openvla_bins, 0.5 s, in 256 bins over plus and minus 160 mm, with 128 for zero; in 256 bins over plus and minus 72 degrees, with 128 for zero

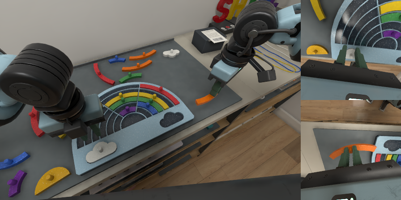R 213 -30 449, 0 60 80, -74 54 -41, 11. L -159 90 368, 0 60 80, 93 -29 21, 24. Base. Head -5 53. Camera 421, 0 -61 -79

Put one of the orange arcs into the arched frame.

56 119 133 129 74 56 0 72 68 174 128 144 149 56 128 128 128 128 128
